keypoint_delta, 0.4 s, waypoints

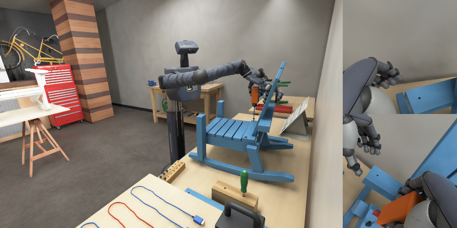R 544 251 1100, 0 100 1, 83 0 -56, 36, tips 15 20 124, 21 71 125, 4 71 126, -12 71 122, -28 67 109. L 671 289 1135, -36 76 -54, -83 0 55, 63, tips 15 -8 124, 21 -86 125, 4 -86 126, -12 -87 121, -28 -88 109. Base. Camera 664, -2 30 95, 100 7 0

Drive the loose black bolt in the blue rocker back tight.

R499506500511500492487500509t500528492i499486497m500492497r500496499l500500500 L500500500504500497497501502t500500500m500500500r500500500l500501500
